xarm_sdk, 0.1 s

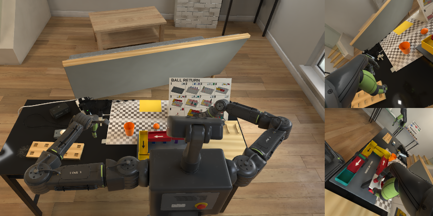R 433 -134 183, 0 1 -100, -1 100 1, 14, tips 15 26 124, 16 67 125, 6 43 74, -10 40 65, -21 39 59. L 402 424 231, 1 -1 -100, -100 0 -1, 36, tips 15 -11 124, 15 -82 125, 6 -43 74, -10 -40 66, -21 -39 59. Base. Camera -424 151 1247, 70 -6 -71, -4 -100 5
right.set_servo_cartesian([433.1, -134.3, 182.5, 179.4, 0.2, -179.3])
right.set_gripper_position(123)
right.move_thumb(14.8, 26.3, 124.0)
right.move_index(15.5, 67.0, 125.2)
right.move_middle(6.3, 43.3, 73.7)
right.move_ring(-9.7, 40.1, 65.5)
right.move_little(-21.4, 39.3, 59.1)
left.set_servo_cartesian([401.6, 423.9, 230.8, -179.6, -0.3, -90.0])
left.set_gripper_position(323)
left.move_thumb(15.1, -11.2, 124.2)
left.move_index(14.8, -81.9, 125.3)
left.move_middle(6.5, -43.3, 74.2)
left.move_ring(-9.6, -40.3, 65.6)
left.move_little(-21.2, -38.9, 59.3)
base.move(0.0, 0.0, 0.0)

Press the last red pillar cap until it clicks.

right.set_servo_cartesian([432.8, -134.1, 176.5, 179.4, 0.2, -179.3])
right.set_gripper_position(126)
right.move_thumb(15.1, 26.6, 124.3)
right.move_index(15.3, 68.1, 125.3)
right.move_middle(6.2, 43.6, 73.9)
right.move_ring(-9.8, 40.2, 65.7)
right.move_little(-21.2, 39.5, 59.3)
left.set_servo_cartesian([401.6, 424.1, 230.6, -179.6, -0.2, -90.0])
left.set_gripper_position(324)
left.move_thumb(15.2, -11.1, 124.2)
left.move_index(14.8, -82.3, 125.1)
left.move_middle(6.5, -43.3, 74.3)
left.move_ring(-9.6, -40.4, 65.6)
left.move_little(-21.0, -38.9, 59.4)
base.move(0.0, 0.1, 0.0)
